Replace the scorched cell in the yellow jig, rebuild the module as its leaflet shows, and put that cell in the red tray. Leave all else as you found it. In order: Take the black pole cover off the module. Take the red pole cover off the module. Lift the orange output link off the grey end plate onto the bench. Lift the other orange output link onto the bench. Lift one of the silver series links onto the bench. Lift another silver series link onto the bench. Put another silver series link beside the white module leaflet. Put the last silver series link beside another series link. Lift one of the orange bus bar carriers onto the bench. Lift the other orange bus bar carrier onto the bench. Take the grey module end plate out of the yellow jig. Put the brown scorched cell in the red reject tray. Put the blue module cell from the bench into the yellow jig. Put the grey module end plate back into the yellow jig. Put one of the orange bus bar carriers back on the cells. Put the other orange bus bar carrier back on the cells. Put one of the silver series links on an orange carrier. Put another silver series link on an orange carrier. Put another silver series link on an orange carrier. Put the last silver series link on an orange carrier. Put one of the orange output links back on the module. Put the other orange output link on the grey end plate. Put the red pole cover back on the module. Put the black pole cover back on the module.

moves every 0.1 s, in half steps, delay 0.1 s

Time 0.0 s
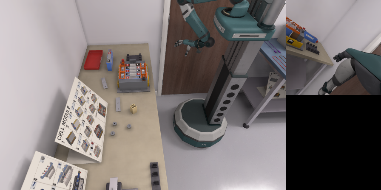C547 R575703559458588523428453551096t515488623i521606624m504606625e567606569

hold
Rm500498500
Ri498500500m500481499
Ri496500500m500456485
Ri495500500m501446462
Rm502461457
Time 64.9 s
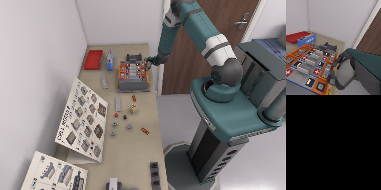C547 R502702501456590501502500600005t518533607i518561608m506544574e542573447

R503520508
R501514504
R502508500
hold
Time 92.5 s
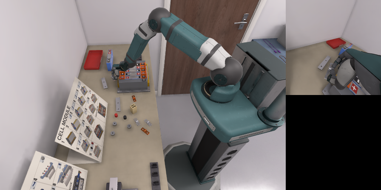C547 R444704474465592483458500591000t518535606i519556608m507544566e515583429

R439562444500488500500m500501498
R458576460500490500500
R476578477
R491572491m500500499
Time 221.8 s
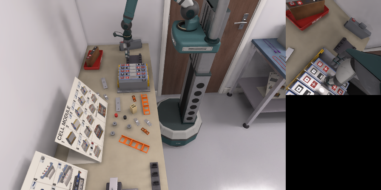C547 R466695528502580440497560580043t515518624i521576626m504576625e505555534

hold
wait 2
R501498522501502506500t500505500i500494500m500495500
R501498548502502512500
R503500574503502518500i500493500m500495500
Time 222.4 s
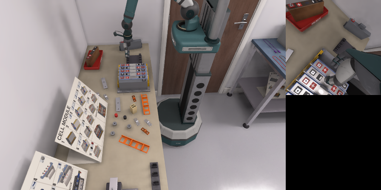C547 R466695531499580440496560580038t515520624i521572626m504573625e506555535

R505506590505504521500t500504500i500495500m500495500
R507508600509504523500t500504500m500495500
R507510602511502523500t500504500
R505510604513502522500i500498499
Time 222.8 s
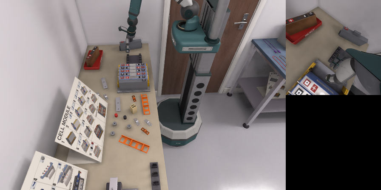C547 R466696550486582444489555583027t515525624i521566626m504567625e508554546

R506510606515502520500t501506499i500495499m500498499
R508510606517502520500t500501500i500501500m501500500
R508510606521500519500i500502500m500501500
R508508606523500517500
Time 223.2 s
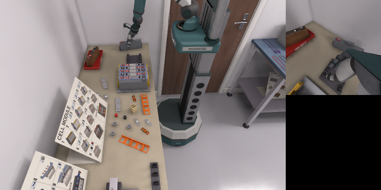C547 R466698572473585454483543589022t515529624i521565625m504565625e510557558

R508510606523500517500
R506510606526498514500
R506510606526498512500
R505510602528498512500
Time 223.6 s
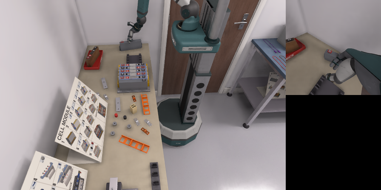C547 R466700597463588471477522595024t515527624i521566625m504566625e513564572

R506510596528498510500
R506508582523498507500
R505506564519498505500
R505504546513500504500
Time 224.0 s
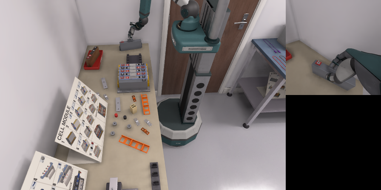C547 R467702613459590483475506597024t515527624i521566625m504566625e515569579

R503506532509500503500
R501508520506500501500
R501510508
R502506502
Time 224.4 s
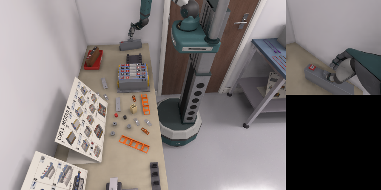C547 R467703619458590489474500597024t515527624i521566625m504566625e516572582

hold
hold
R500500500
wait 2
R500514500
R500528500
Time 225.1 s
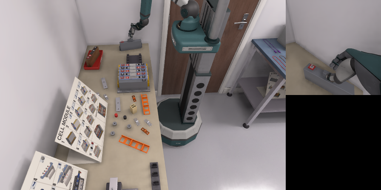C547 R467704620458590489475500597024t515527624i521566625m504566625e516573582

R500532500
R500526500
R500520498
R500512500
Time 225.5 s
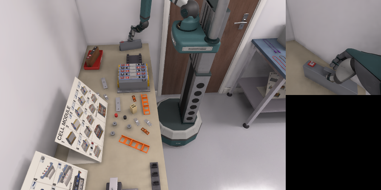C547 R467710620458590489475500597024t515527624i521566625m504566625e514578584

R500508500
hold
hold
hold
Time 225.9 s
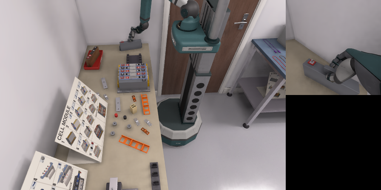C547 R467712619458590489475500597024t515527624i521566625m504566625e514580585

Rt500505500i500496500m500495500
hold
Rt500505500i500496500m500495500
Rt500504500i500496500m501500500
Rt500499500i500496500
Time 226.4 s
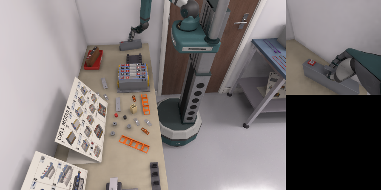C547 R467712620458590489475500597017t515531625i521562625m504564626e514580585

Ri500496500m500500499
Ri500495500
R500500500t500506499i500498499m500498499
Rt501516495i499492496m500494498
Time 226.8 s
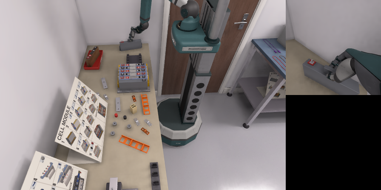C547 R467712620458590489475500597015t515531625i521558626m504564625e514580585

Rt502525491i499486494m500491497
Rt503526489i499484493m500489496
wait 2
Rt503525490
R500492498
R500478498
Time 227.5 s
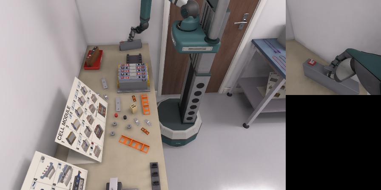C547 R467712620458590489474500597012t515534624i522557625m504564625e514580585

R498460500
R500444500
R502438500
R500448500
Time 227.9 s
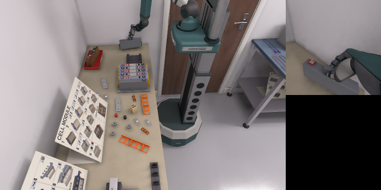C547 R467705620458590489475500597012t515534624i522557625m504564626e515574583

R500462500
R498474498
R500484498
hold
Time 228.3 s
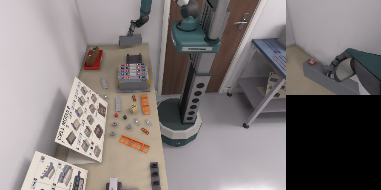C547 R467697620458590489475500597012t515534624i522557625m503563626e518567580

R500494500
Rm501489495
hold
hold
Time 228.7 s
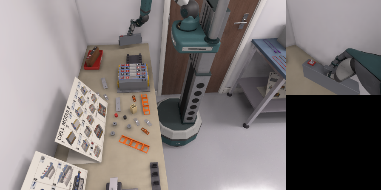C547 R467697620458590489475500597012t515534624i522557625m504563626e518567580

hold
R502488500
R502478502
R503466506500500498500
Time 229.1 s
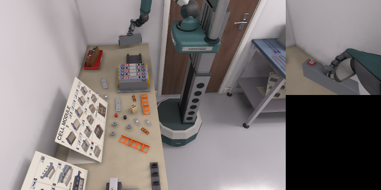C547 R467696620458590489475500597012t515534624i522557625m504563626e518566580

R503458508i499486494m501488494
R503450510502498498500
R504444512502498498500
R504444512
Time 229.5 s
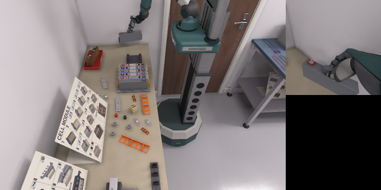C547 R468688621459591489474500597012t515534624i522557625m505563626e522560578

R503450510500500498500
R503458508
R501466506500498498500
R501476504
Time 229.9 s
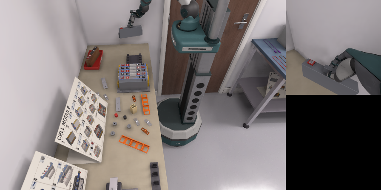C547 R468679624460591490474500597012t515534624i522557625m505564626e527553574

R500482502
R502488500500500500500
hold
hold
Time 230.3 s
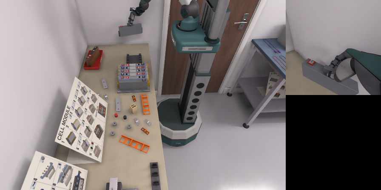C547 R468676624461592489474500596012t515534624i522557625m505563626e528551573

R500496500
hold
B500500503
B500500508
B499500514
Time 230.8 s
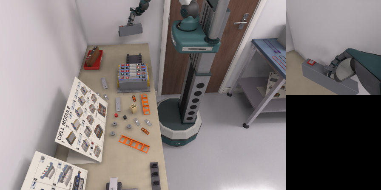C547 R468676624461592489474500596012t515534624i522557625m505563626e528551573

B499500520
R500494498 B499500526
B499500532
B499500537
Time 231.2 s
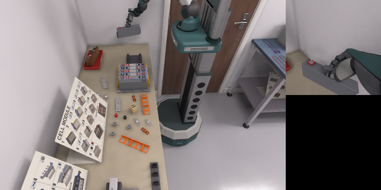C547 R463676618462592487468500595012t515534624i522557625m505563626e526551569

Rt503525490m500487493 B499500542
R502496498 B498500547
B498500552
B498500556
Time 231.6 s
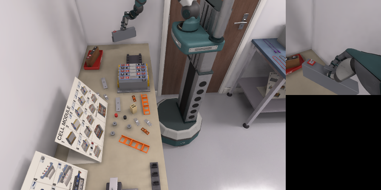C547 R454676602464592483457500590012t516534624i522557625m505563625e522551562

B498500561
R500494498 B498500565
B498500569
B497500572
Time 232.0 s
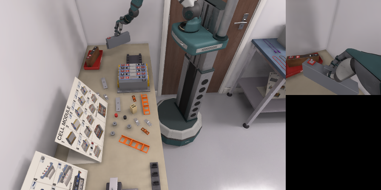C547 R444676578468592476441500581012t516534624i522557625m505563625e518551550

R502496498 B497500575
B497500578
B497500581
B497500584
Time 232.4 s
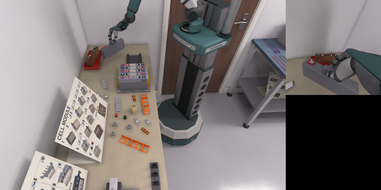C547 R438676545473592470425500566012t516534624i522557625m505563625e516551535

Rt503525490i498487495 B497500586
B497500586
B497500587
Rt503526489i498485494m500490496 B497500588
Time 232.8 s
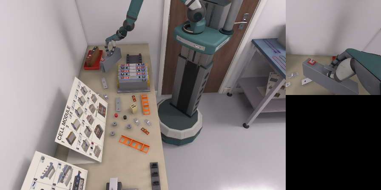C547 R439676508482592464411500546011t516534624i522557625m505563625e517551518

B497500588
Ri499483493m500495499 B497500589
B497500587
B496500586
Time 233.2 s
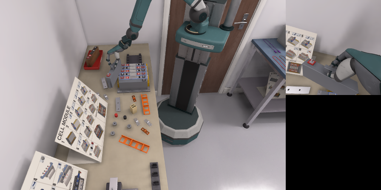C547 R451676471492592461402500521009t515535624i521558625m505559624e524551501

B496500585
Rt505525490i498484493m500493497 B497500584
B498500581
B497500579
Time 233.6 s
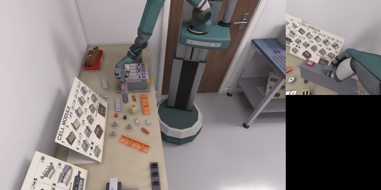C547 R470676440502592460400500496009t514535624i522558625m505560624e534551487

B497500575
B497500572
B497500569
B498500565
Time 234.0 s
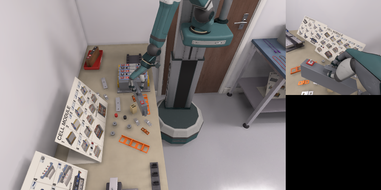C547 R494676417511592461404500473009t515535624i522558625m505560624e546551476

B498500561
B498500556
B498500551
B498500546
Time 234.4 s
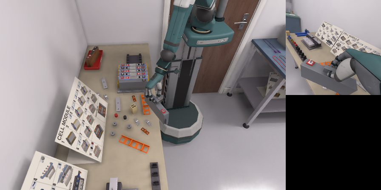C547 R517676402518592464410500456009t515535624i522558625m505560624e557551470

R500496500 B498500542
B499500536
B499500531
R500494500 B499500525
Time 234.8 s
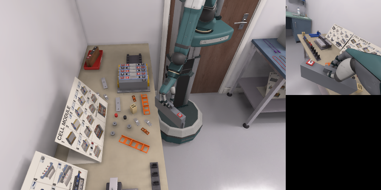C547 R534676394522592467416500445009t515535624i522558625m505560624e565551467

R498494502 B499500519
Rt506525490m500492497 B499500513
B499500508
hold
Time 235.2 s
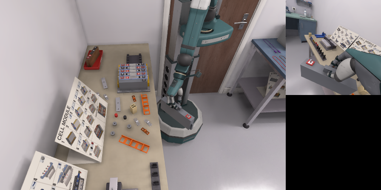C547 R543675392524592468420500440009t515535624i522558625m505560624e569551466

hold
hold
R500496502 B501500500
B507500500
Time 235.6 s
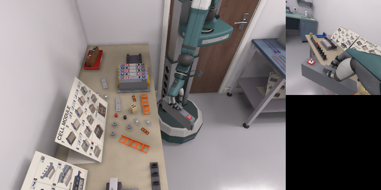C547 R544676391524592468420500440009t516535624i522558625m505559624e569551466

B515500501
B525500501
B534500501
R502496498 B542500501
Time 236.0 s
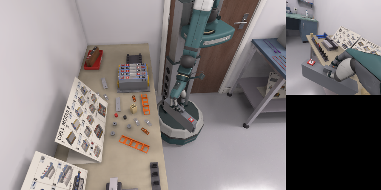C547 R546675386524592468420500439009t516535624i522558625m505559624e572551460

B549500502
B556500502
B562500503
B565500504
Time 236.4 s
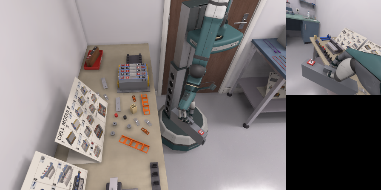C547 R555675367525592468421500439009t516535624i522558625m505559624e580551442

B569500504
B571500504
B571500505
B570500505
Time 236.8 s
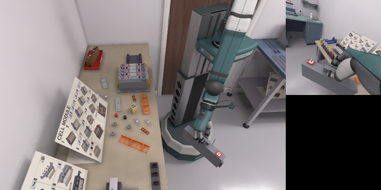C547 R568675340525592469421500438009t516535624i522558625m505559624e592551415

B569500504
B566500504
B561500504
B555500504
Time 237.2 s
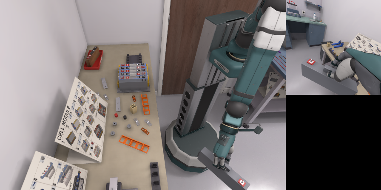C547 R582676312525592469422500437009t516535624i522558625m505559624e605551388

B549500503
B542500503
B534500502
B525500502
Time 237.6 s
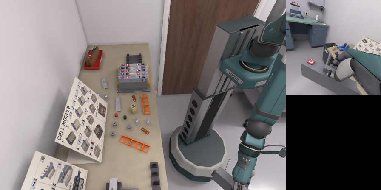C547 R592676293525592469423500437009t516535624i522558625m505559624e615551368

B515500501
hold
B502500497
B502500492
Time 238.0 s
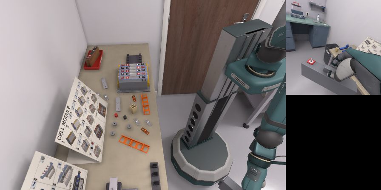C547 R596676286526592469423500436009t516535624i522558625m505559624e618551361

B503500487
B504500482
B506500477
R498494502 B507500472
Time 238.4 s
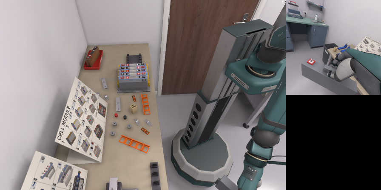C547 R591676286525592468421500439009t516535624i522558625m505559624e616551361

B509500467
B510500462
B511500457
B512500453
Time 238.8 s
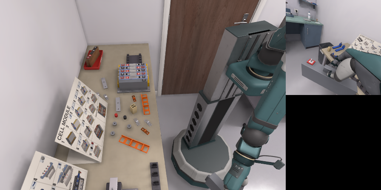C547 R579675288521592466415500447009t516535624i522558625m505559624e611551360

B514499449
R500496502 B515499445
B516499441
B517499438
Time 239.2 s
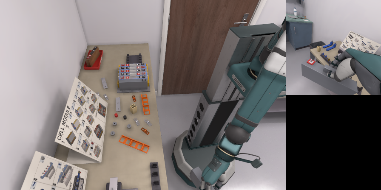C547 R560675292516592463408500460009t516535624i522558625m505559624e602551359

B518499434
R498496500 B519499430
R498496500 B519499427
B520499424
